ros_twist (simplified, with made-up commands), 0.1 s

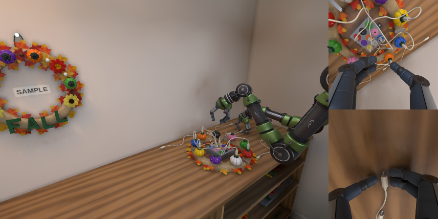R 665 -132 0, 4 0 -100, -100 6 -4, 22, tips 0 -20 129, 12 19 130, -12 19 130. L 569 286 233, 33 -1 -94, 67 71 23, 29, tips 0 24 145, 12 -23 147, -12 -23 147. Base. Camera -89 1071 630, 81 -50 -31, -53 -85 -3

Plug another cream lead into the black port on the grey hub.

right_twist: {linear: {x: 0.000, y: 0.005, z: -0.003}, angular: {x: 0.00, y: 0.00, z: 0.00}}
right_gripper: {position: 0.014}
right_thumb: {thumb_x: 0.000, thumb_y: 0.012, thumb_z: -0.004}
right_index: {index_x: 0.000, index_y: 0.000, index_z: 0.000}
right_middle: {middle_x: 0.000, middle_y: 0.000, middle_z: 0.000}
left_twist: {linear: {x: 0.000, y: 0.000, z: 0.000}, angular: {x: 0.00, y: 0.00, z: 0.00}}
left_gripper: {position: 0.029}
left_thumb: {thumb_x: 0.000, thumb_y: 0.000, thumb_z: 0.000}
left_index: {index_x: 0.000, index_y: 0.000, index_z: 0.000}
left_middle: {middle_x: 0.000, middle_y: 0.000, middle_z: 0.000}
cmd_vel: {linear: {x: 0.000, y: 0.000}, angular: {z: 0.00}}
